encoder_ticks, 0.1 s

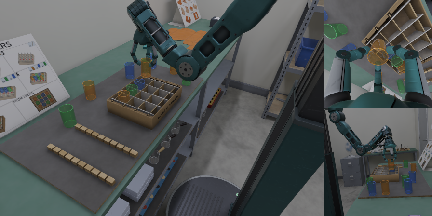R joints 5 26 103 -43 -106 -130, 505 -117 168, 1 -7 -100, -25 97 -7, 44, tips 0 -31 152, 27 16 152, -25 14 152. Torso joints 715. Base. Camera 57 622 569, 34 -72 -61, -88 -47 5
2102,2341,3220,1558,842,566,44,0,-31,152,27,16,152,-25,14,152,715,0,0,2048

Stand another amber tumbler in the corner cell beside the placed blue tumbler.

2103,2326,3186,1568,874,597,29,0,-19,148,13,7,146,-12,7,146,715,0,0,2048
